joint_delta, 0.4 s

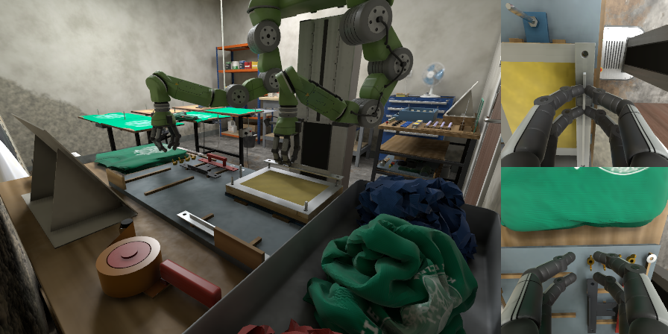R joints 32 -13 71 49 129 136 -83, 441 -422 95, 0 0 -100, -100 -1 0, 25, tips 18 -21 147, 18 21 147, -18 21 147, -18 -21 147. L joints -33 -46 59 103 111 158 145, 286 64 98, 0 0 -100, -100 0 0, 0, tips 18 6 146, 18 -7 146, -18 -7 146, -18 6 146. Torso joints 752. Base. Camera 960 490 356, -71 -62 -33, -65 76 -1

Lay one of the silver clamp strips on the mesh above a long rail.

R500498508498495507495501t500500500i500501500m500500500r500500500 L498500497497513484515500t500477486i500534477m500533478r500468479 T496 B500500500
